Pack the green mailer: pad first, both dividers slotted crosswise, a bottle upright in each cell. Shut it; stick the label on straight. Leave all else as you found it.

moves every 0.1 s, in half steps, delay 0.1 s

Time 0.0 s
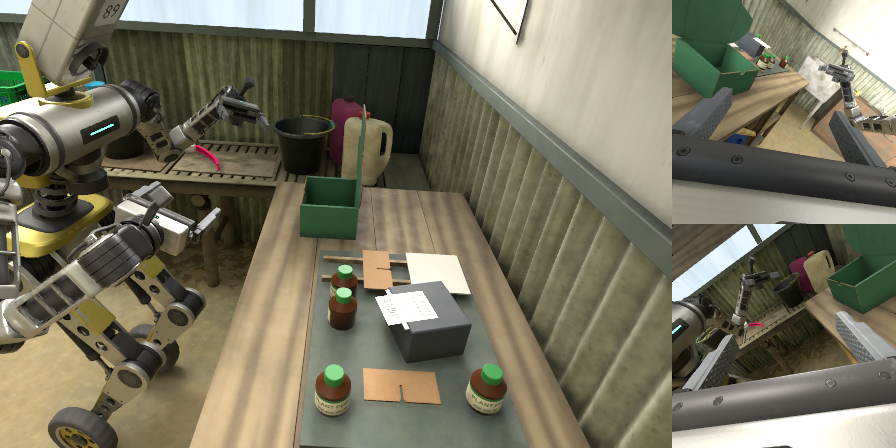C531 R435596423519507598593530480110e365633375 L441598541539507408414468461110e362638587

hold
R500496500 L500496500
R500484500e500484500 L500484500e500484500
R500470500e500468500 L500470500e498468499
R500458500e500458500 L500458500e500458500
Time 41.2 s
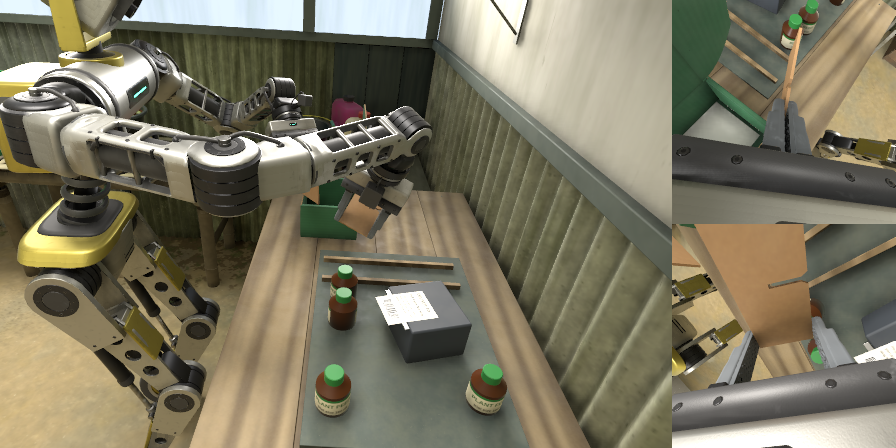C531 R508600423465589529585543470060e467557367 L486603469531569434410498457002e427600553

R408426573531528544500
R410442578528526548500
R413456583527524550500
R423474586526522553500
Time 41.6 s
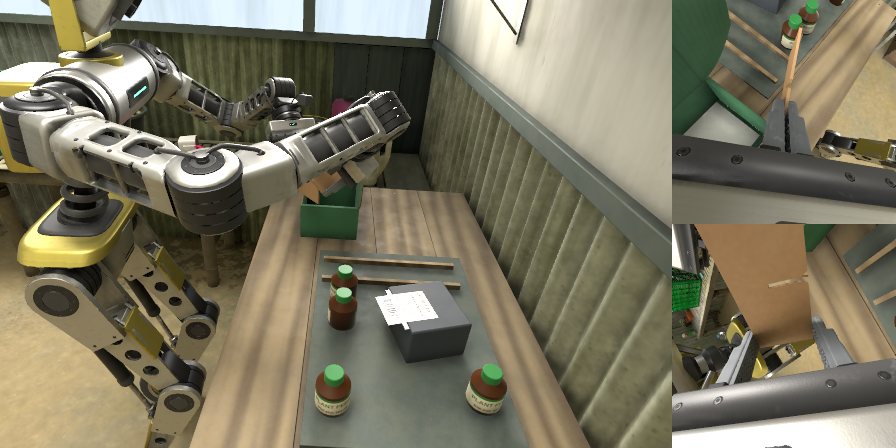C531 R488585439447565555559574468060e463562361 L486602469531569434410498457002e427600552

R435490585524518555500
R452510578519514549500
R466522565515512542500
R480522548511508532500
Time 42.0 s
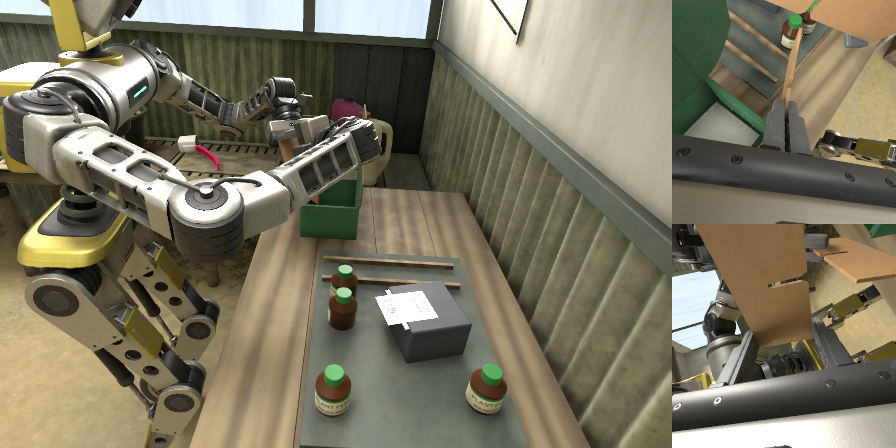C531 R475585458436529571519596478060e463574364 L486603469531569434410498457002e427600552

R489518532508506523500
R495512515503504511500
hold
R500500500
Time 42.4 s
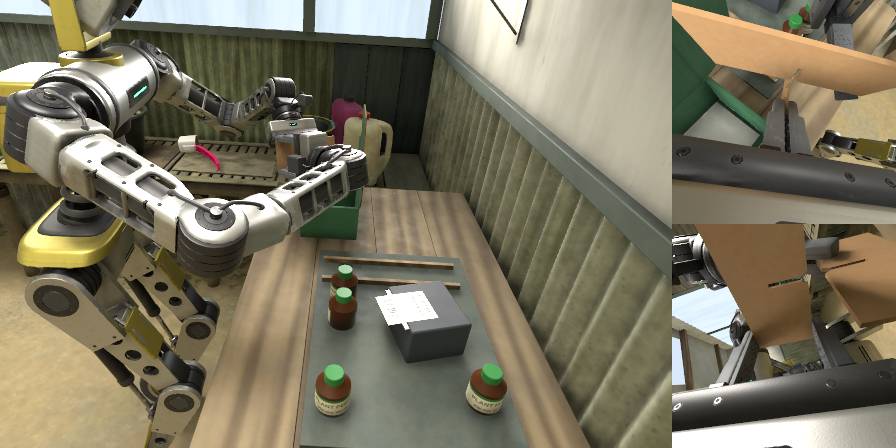C531 R473587462436520574508598481060e462578366 L486602469531569434410499457002e427600552

hold
R500502500
R502510499
R502518499502500499500
R502520499
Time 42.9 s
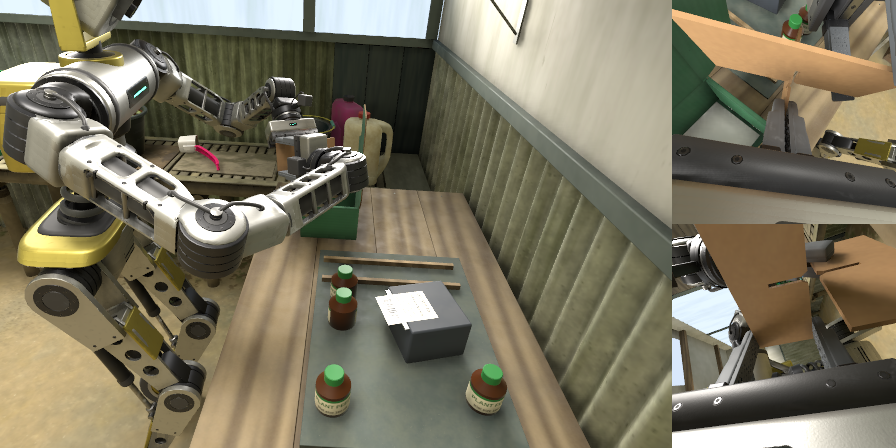C531 R474589462436520574509598481060e462579366 L486603469531569434410498457002e427600552

R501520496500500500500
R502524494
R504528495
R504530495
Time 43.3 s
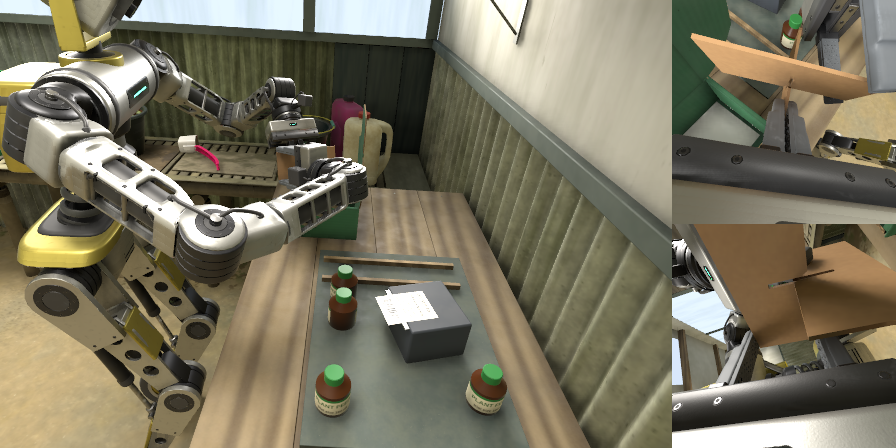C531 R474595461436520574508598481060e461582367 L486603469531569434410498457002e427600553

R502528494
R502528494
R502528494
R504530495
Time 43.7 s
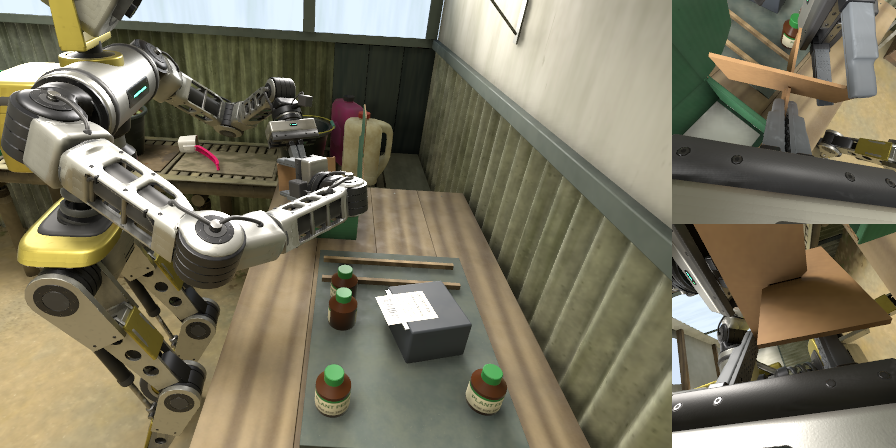C531 R475602459435519574509598482060e460584367 L486603469531569434410499456002e427600552

R503528497
R502516499
hold
hold
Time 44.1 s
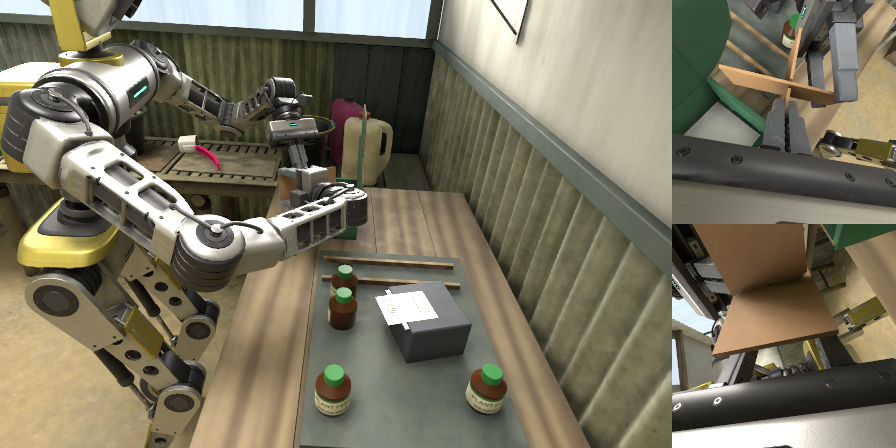C531 R475604459435520574509598482060e460585368 L486603469531569434410499456002e427600552

R500502500500500500521
hold
R500500500
hold
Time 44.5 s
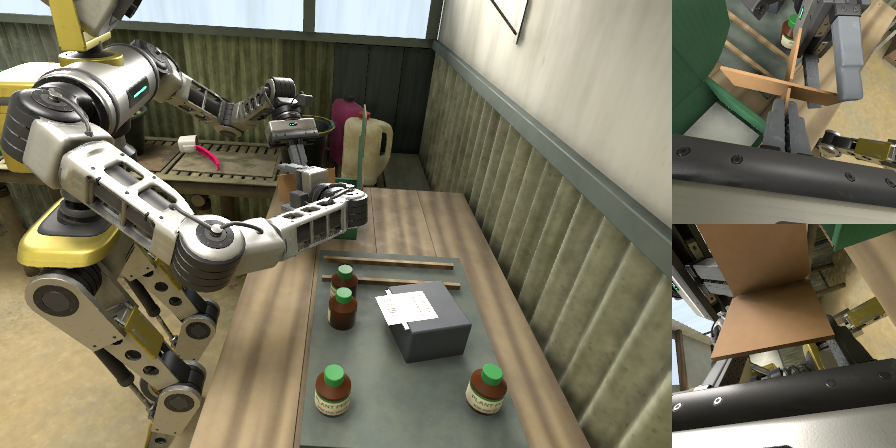C531 R475605459435520574509598482081e460586368 L486602469531569434410498457002e427600552

hold
hold
R516494480
R533490458496502499497
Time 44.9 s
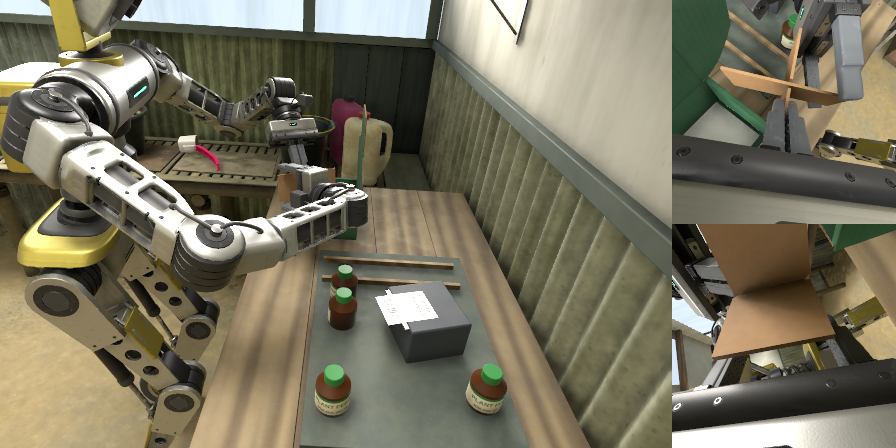C531 R476604457435520574509598482081e460585367 L486602469531569434410498457002e427600552

R537496446486506492500
R531506443476512483493 L501502502500498500500
R525518436462518472500e484446435 L505502510502488501500
R523526428452524463494 L509504517503476503500
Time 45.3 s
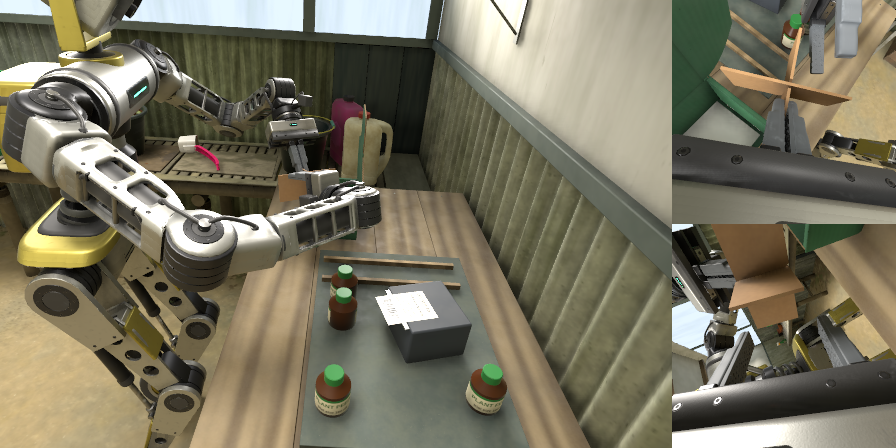C531 R483605444446541574518591463073e458577358 L486603470533569436412498453002e426600553

R527526422450528456500 L512504522503466505500
R528526419453530453495 L514506525505462506500
R529526417456530450500 L513508527505460506500
R529522417459528448494 L513506527505460506500
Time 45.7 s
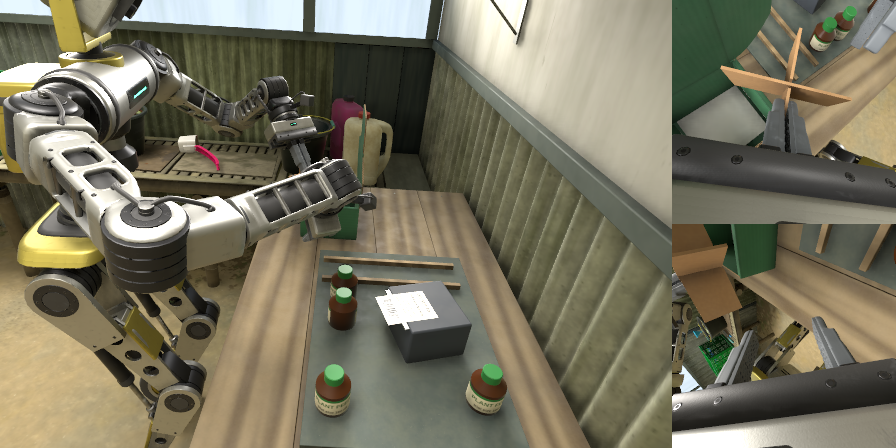C531 R490612424489581557534557425056e448565342 L490604476548573451431497428002e425600553

R531520415464526444500 L512506529504462507500
R534518414469524441496 L512508529504462507500
R531514417473518442500 L512508529507462506500
R529508423477514443496 L512506529507460506500
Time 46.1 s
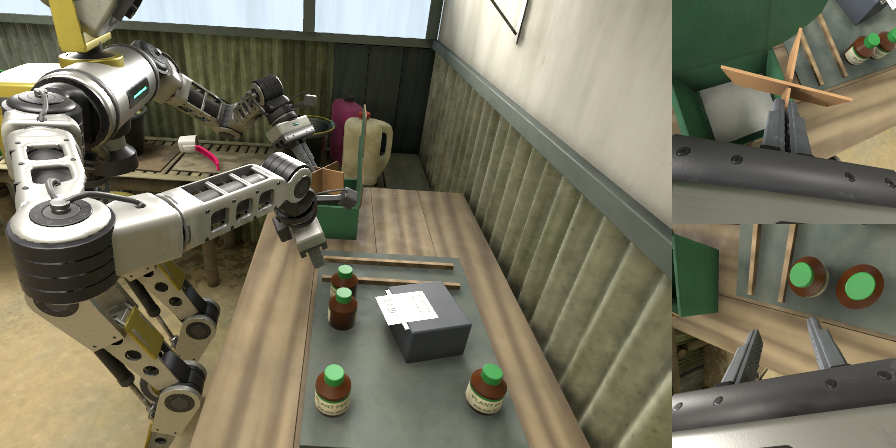C531 R497615406535587536538522410048e434561331 L492606483556577469455497411002e427601552

R524506434481508451500 L512506529505460506500
R520506445485504458500 L511506528505462506500
R516504459489502468500 L511506528504462507500
R510502472494500479500 L509506528504464507500e522484496
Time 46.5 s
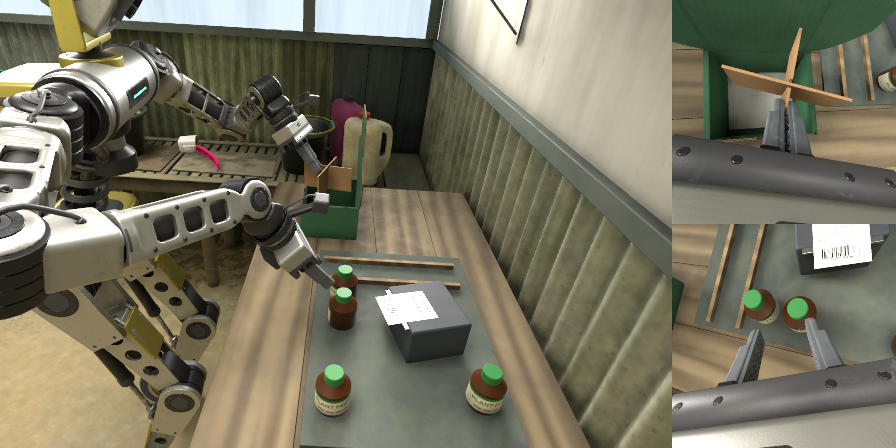C531 R500616395559576526538502408048e423561326 L495607489558580489484498401002e430601548

R505500485497500489500 L506506523505470506500e520470510
L505504518503478503500e516472511
Le508486507
L501502502500498500500
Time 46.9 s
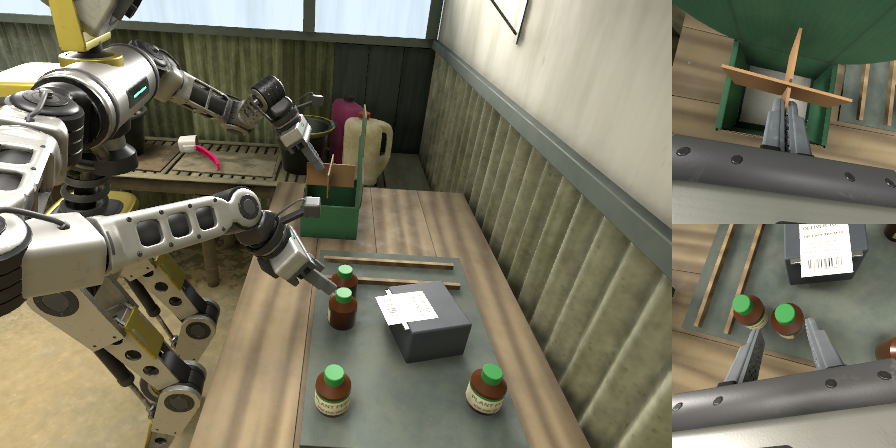C531 R501616394562574526538500408048e421561325 L496608492558582498497500400002e434596549

L500500500
hold
L501502498
L504518499e498492508
L506534500e494490515
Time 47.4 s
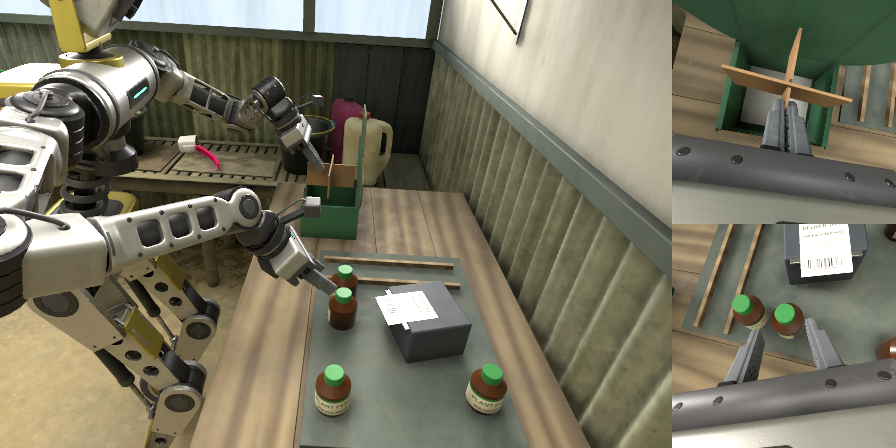C531 R501616394562574526538500408048e421561325 L496610492558582498497500400002e434596550

L506550502e484502512
L504560501
L500562500
L500560500
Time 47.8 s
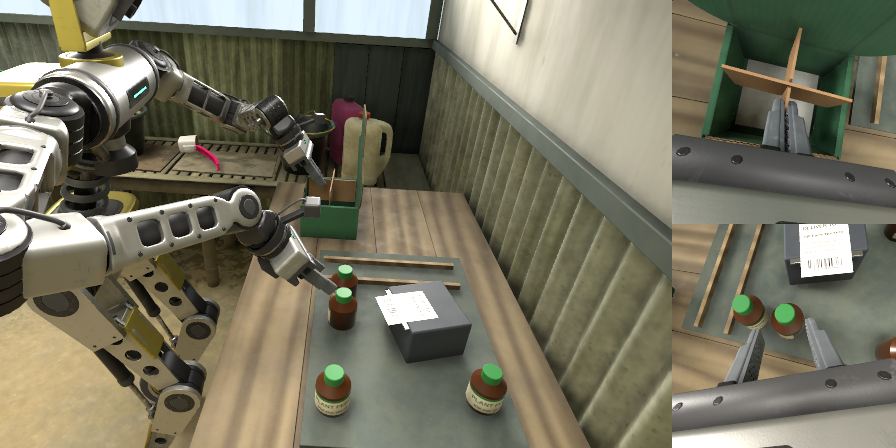C531 R501616394562574526538500408048e421560325 L497622492558582498497500400002e429598552

L500548500
L500536500
L500528500
L500522500
